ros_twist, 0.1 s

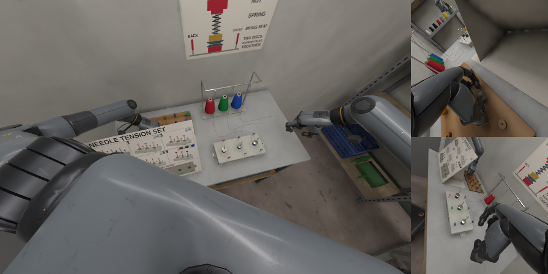R 531 -229 222, -1 0 -100, 15 99 -1, 19, tips 17 22 107, 26 71 109, 6 44 75, -13 40 66. L 364 439 24, 0 0 -100, -36 93 0, 19, tips 17 -22 108, 26 -71 109, 6 -44 75, -13 -40 67. Base. Head 22 62. Camera 110 24 740, 44 17 -88, 37 -93 0

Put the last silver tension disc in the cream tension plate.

right_twist: {linear: {x: 0.000, y: 0.000, z: 0.000}, angular: {x: 0.00, y: 0.00, z: 0.00}}
right_gripper: {position: 0.019}
right_thumb: {thumb_x: 0.000, thumb_y: 0.000, thumb_z: 0.000}
right_index: {index_x: 0.000, index_y: 0.000, index_z: 0.000}
right_middle: {middle_x: 0.000, middle_y: 0.000, middle_z: 0.000}
right_ring: {ring_x: 0.000, ring_y: 0.000, ring_z: 0.000}
left_twist: {linear: {x: -0.003, y: -0.001, z: 0.003}, angular: {x: 0.00, y: 0.00, z: 0.00}}
left_gripper: {position: 0.019}
left_thumb: {thumb_x: 0.000, thumb_y: 0.000, thumb_z: 0.000}
left_index: {index_x: 0.000, index_y: 0.000, index_z: 0.000}
left_middle: {middle_x: 0.000, middle_y: 0.000, middle_z: 0.000}
left_ring: {ring_x: 0.000, ring_y: 0.000, ring_z: 0.000}
cmd_vel: {linear: {x: 0.000, y: 0.000}, angular: {z: 0.00}}
head: {pan: 0.00, tilt: 0.00}
